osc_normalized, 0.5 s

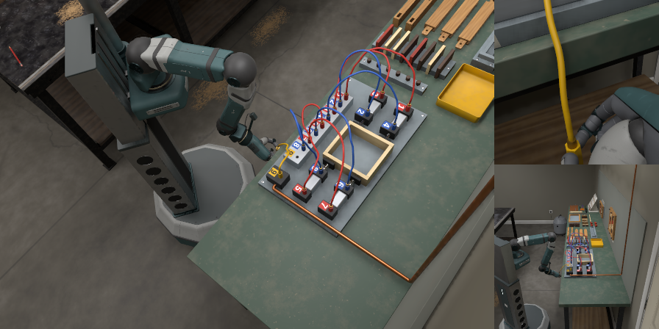R 407 -198 715, 72 20 -66, 5 -97 -23, 3, tips 20 33 107, 18 57 108, 6 44 66. Base. Camera 326 -1014 2100, -3 50 -87, 96 -22 -16

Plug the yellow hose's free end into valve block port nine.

[-0.074, 0.070, 0.602, 0.150, 0.459, 0.179, 1.00, 0.004, 0.005, -0.007, 0.000, 0.000, 0.000, 0.000, 0.007, -0.010, 0.000, 0.000, 0.000]
